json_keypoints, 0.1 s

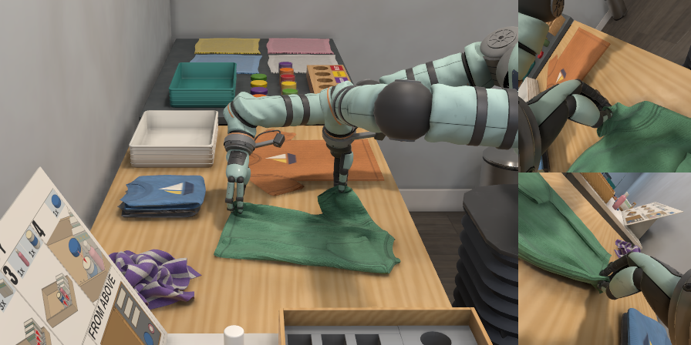R 655 -85 33, 3 13 -99, 21 97 14, 0, tips 13 40 101, 19 46 105, 3 46 104. L 442 -104 67, 1 26 -97, 5 96 26, 0, tips 12 -38 102, 17 -48 105, 4 -47 103. Base. Camera 610 1195 662, 0 -92 -40, -100 0 0
{"right": {"points": [651.7, -101.1, 151.4, 653.0, -94.9, 31.2, 657.2, -75.5, 33.9], "thumb": [13.0, 40.1, 100.9], "index": [19.0, 46.4, 104.6], "middle": [2.8, 46.4, 104.0]}, "left": {"points": [440.7, -135.2, 182.4, 442.8, -94.5, 69.1, 441.7, -113.8, 63.9], "thumb": [11.7, -38.0, 101.6], "index": [16.8, -48.0, 104.5], "middle": [3.5, -47.5, 103.4]}, "base": [0.0, 0.0, 0.000]}

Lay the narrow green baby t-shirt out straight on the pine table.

{"right": {"points": [650.8, -109.5, 150.0, 653.0, -100.0, 30.0, 657.1, -80.7, 33.2], "thumb": [17.0, 64.1, 85.9], "index": [15.7, 25.8, 93.6], "middle": [3.9, 37.1, 99.3]}, "left": {"points": [441.4, -151.8, 178.4, 444.0, -109.1, 65.8, 443.1, -128.3, 60.3], "thumb": [16.7, -63.2, 86.3], "index": [16.8, -27.3, 94.1], "middle": [4.0, -39.5, 99.8]}}
